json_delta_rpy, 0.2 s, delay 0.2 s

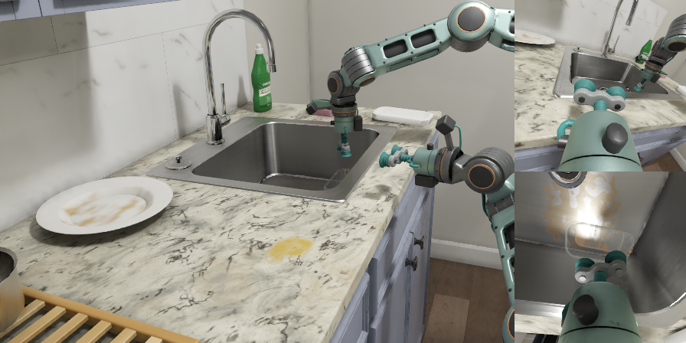R 709 -191 885, 0 0 -100, 44 -90 0, 40. L 527 96 993, 96 -26 -5, -26 -96 1, 40. Camera 333 1026 1340, 44 -82 -37, -89 -45 -7

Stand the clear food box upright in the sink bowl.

{"right": {"position": {"x": -16.1, "y": -11.2, "z": 34.8}, "rotation": {"roll": -0.1, "pitch": -6.3, "yaw": 0.0}}}
